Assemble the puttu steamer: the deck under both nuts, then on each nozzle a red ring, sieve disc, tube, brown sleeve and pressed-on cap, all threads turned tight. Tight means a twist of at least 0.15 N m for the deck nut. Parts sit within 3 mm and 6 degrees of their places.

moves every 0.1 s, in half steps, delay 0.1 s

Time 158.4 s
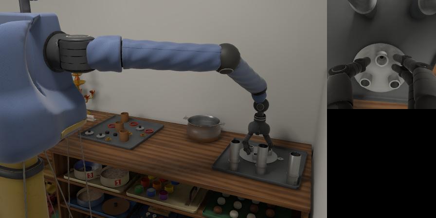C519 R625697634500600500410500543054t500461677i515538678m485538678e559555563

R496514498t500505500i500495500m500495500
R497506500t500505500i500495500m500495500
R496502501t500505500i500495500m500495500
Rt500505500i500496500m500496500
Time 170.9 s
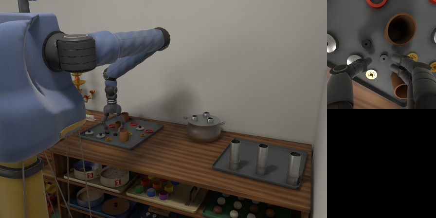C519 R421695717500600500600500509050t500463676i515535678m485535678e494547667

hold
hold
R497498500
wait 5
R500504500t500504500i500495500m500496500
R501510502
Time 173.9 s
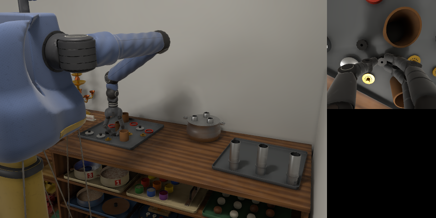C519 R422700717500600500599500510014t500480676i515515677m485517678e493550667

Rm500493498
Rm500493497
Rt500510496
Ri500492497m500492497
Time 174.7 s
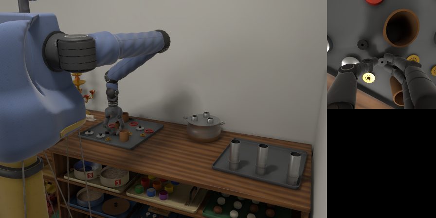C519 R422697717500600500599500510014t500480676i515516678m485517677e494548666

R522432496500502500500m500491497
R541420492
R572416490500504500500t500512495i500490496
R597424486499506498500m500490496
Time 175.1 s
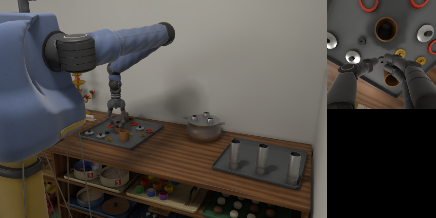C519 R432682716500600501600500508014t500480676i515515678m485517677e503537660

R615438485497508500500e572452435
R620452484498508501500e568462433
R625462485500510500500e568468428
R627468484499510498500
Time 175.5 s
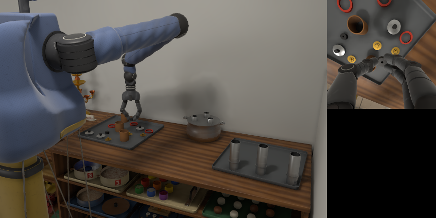C519 R457671713500600500600500502013t500480676i515515678m485517677e519527645

R629472483499510498500
R629478483499512498500
R629482483499512498500
R629482483499512498500
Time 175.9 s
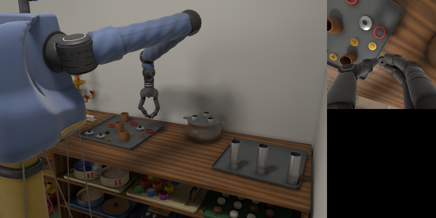C519 R486667710500600500600500494013t500480676i515515678m485517677e531524629

R630480484502512499500e540492439
R629480483502512499500e535492442
R629480483499512498500e529494449
R629482483499512498500
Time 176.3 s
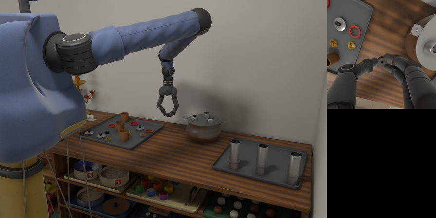C519 R517663706499600500599501484013t500480676i515515678m485517677e539521616

R629482483500512497500e533522446
R629480483500512497500e531530450
R630482482499512498500
R629482483499510498500
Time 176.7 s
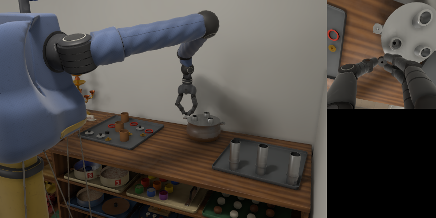C519 R542660703500600500597500476013t500480676i515515678m485517677e545525605

R629484483500510497500
R627488484500510497500
R623496482500508497500
R619504483500508497500
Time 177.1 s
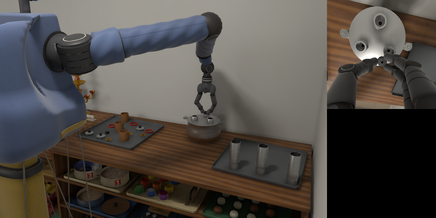C519 R573659699500600500595500469013t500480676i515515678m485517677e547527602

R599516487500506497500
R575528490500504497500
R540536493
R515532497
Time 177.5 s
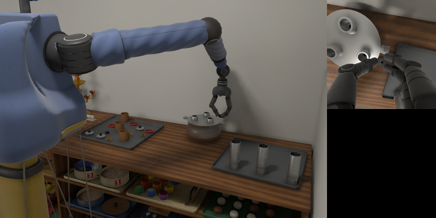C519 R588665698500600500594500466013t500480676i515515678m485517677e547532605

R499518498
hold
hold
R497496500
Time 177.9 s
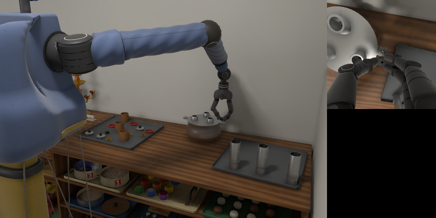C519 R588667698501600500594499466013t500480676i515515678m485517677e547534605

hold
hold
hold
hold
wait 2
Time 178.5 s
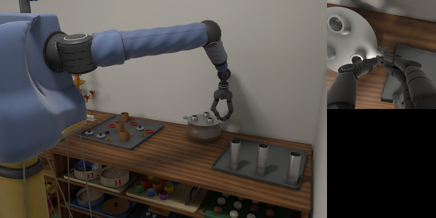C519 R588667698501600500594499466013t500480676i515515678m485517677e547534605

R496494498
R494494499
hold
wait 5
R500496507
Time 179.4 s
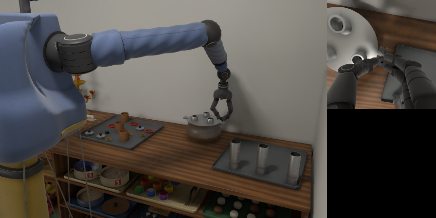C519 R588667698501600500594499466013t500480676i515515678m485517677e547534605

R505496516
R505500521
R505504516
R501506509
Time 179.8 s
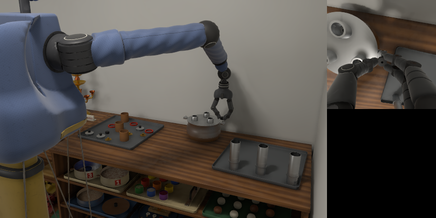C519 R589668702500600500594499466013t500480676i515515678m485517677e545536610

R498504501
R499502498
R499502498
R497504500
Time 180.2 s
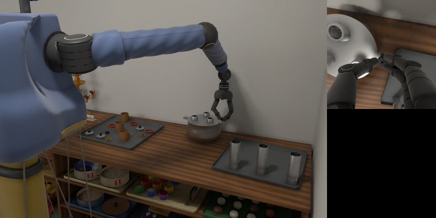C519 R590670702501600500594499466013t500480676i515515678m485517677e544537611

R496504498
R496502498
R498502497
hold
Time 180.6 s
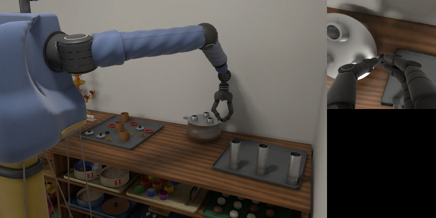C519 R590671702501600500594499466013t500480676i515515678m485517677e544537611

hold
hold
hold
R497498500
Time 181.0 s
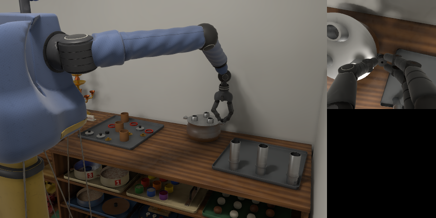C519 R590671702501600500594499466013t500480676i515515678m485517677e544538611

R497502500
R496504498
R496502498500508500500
R497498500501546502500
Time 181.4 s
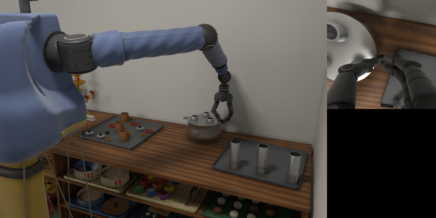C519 R590673702501600500593499464013t500480676i515515677m485517677e544539611

R496498498501586502500
R496498498501604502500
R498500497500608500500
R496498498500610500500e497534510
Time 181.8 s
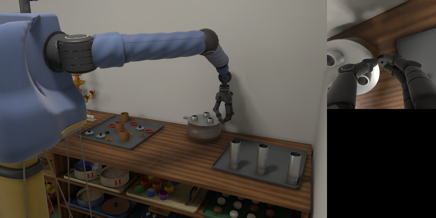C519 R590673702500600500549500413013t500480676i515515677m485517677e546545609

R496498498500610500500
R496498498501608502500
R495500496501606502500
R495498496500604500500
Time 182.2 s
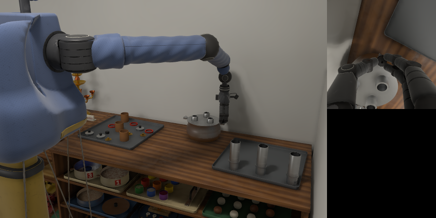C519 R590673702500600500462500408013t500480676i515514677m485516677e546551608

R495498496500602500500
R495500496500602500500
R495500496501604502500
R495498496501604502500
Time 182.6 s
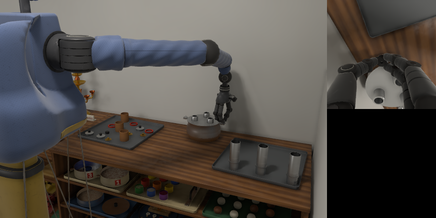C519 R591673702500600500409500460013t500479676i515514677m485516677e547556606

R495500496500604500500
R493500498500602500500
R493500498500600500500e492522513
R493500498500600500500
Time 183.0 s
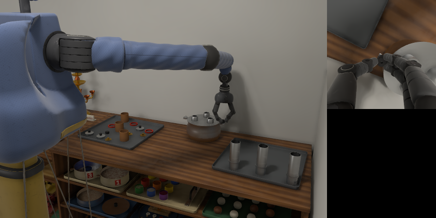C519 R590673702500600500403500524013t500479676i515514677m485516677e547561605

R493500498500600500500
R493500498501600502500
R493498498501598502500
R493500498500598500500
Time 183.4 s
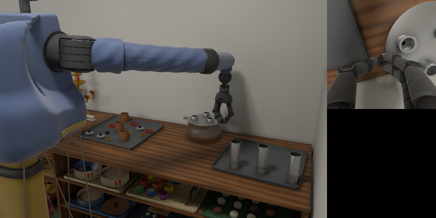C519 R590673702500600500444500583013t500480676i515514677m485517677e547565604

R493500498500598500500
R493500498500600500500
R493500498500598500500e491516514
R494500499500598500500
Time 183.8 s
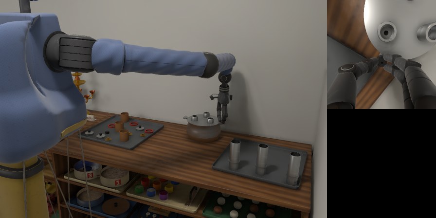C519 R590673702501600500523500597013t500480675i515514677m485517677e546568604

R494500499501598502500
R494500499501598502500e491514511
R494498499500596500500e492504513
R494498499500596500500e493500515
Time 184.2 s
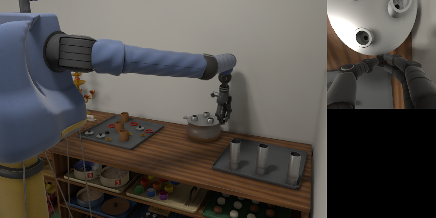C519 R590673702500600500576500565013t500480675i515515677m485517677e546570604

R496500498500588500500
R496498498500554500500
hold
R495500496500502500500
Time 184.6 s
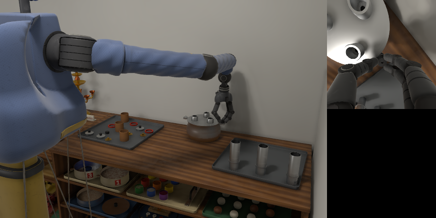C519 R590673702500600500596500528013t500480675i515515677m485517677e546571604

hold
hold
R496498498t500508498i500493498m500493498e495490516
R496496498500492500500t500502499i500498499m500498499e497482520
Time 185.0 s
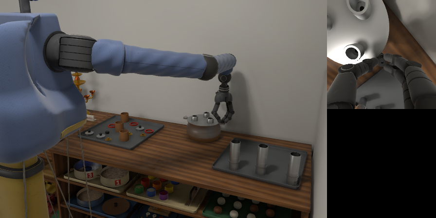C519 R590673702500600500596500529014t500480676i515515677m485517677e546570604

R496494498500458500500t500499500i500501500m500501500e497482520
R498494497500424500500t500498500i500502500m500502500
R499492498499404498500t500497500i500503500m500503500
R499492498499398498500e494482519
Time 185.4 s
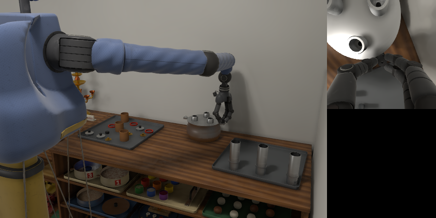C519 R590672702500600500566500575020t500477676i515518678m485520677e547565604

R499492498500398500500e495480521
R499490498500398500500e495482516
R499492498500398500500t500501500e493486518
R499494498499398498500t500501500i500504500m500501500e493486518
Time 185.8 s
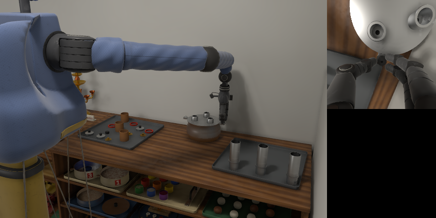C519 R590671702500600500506500600021t500477676i515519678m485521677e547560605

R499496498499400498500t500499500m500502500
R500494500500400500500m500502501
R498494501500398500500t500498501m500502501
R497496500499398498500i500501501
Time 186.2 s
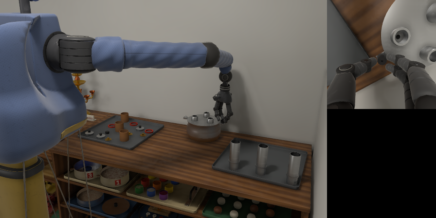C519 R591671702500600500436500577025t500476676i515523678m485523678e547556606

R497496500499398498500t500499501e489480523
R496496501500398500500i500501500
R497494502500398500500
R497496500499398498500
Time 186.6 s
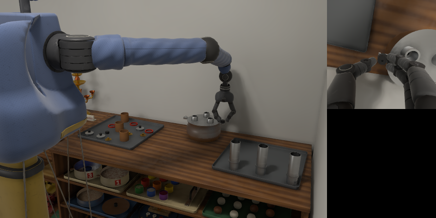C519 R591672702500600500401500512026t500475677i515524678m485524678e546551608

R498494501500396497500
R496496501500398500500
R497496500500406500500
R496496501500410500500
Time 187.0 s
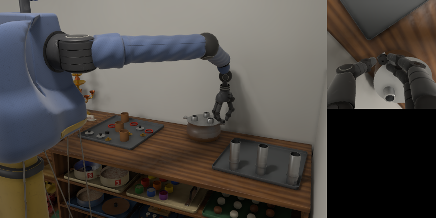C519 R591671703500600500418500442026t500475677i515524678m485524678e545547610

R494496499499406498500
R494494502499400498500
R494494502500394500500
R494496499500390500500
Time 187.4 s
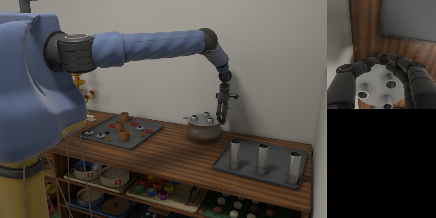C519 R590671703500600500478500402026t500475677i515524678m485524678e544541612

R495496496500388497500
R495496496500388497500
R496494498500388500500e483474527
R494494499500390500500
